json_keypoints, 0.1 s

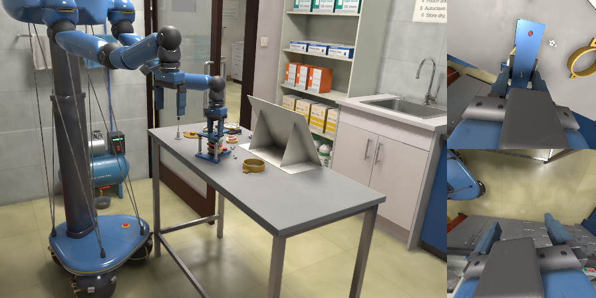R 707 -447 343, 0 0 -100, 94 -35 0, 94. L 689 25 126, 0 0 -100, 95 -31 0, 48. Base. Camera 1282 -1527 648, -31 89 -34, 94 35 4
{"right": {"points": [706.7, -447.4, 462.8, 653.6, -427.5, 342.7, 760.4, -467.3, 342.9]}, "left": {"points": [689.3, 24.6, 245.6, 721.3, 14.0, 125.5, 656.4, 35.1, 125.7]}, "base": [0.0, 0.0, 0.000]}

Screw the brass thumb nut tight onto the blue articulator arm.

{"right": {"points": [707.0, -447.5, 462.6, 653.9, -427.6, 342.5, 760.7, -467.4, 342.7]}, "left": {"points": [689.6, 24.4, 245.5, 721.6, 14.0, 125.4, 656.7, 34.9, 125.6]}, "base": [0.2, -0.1, 0.000]}
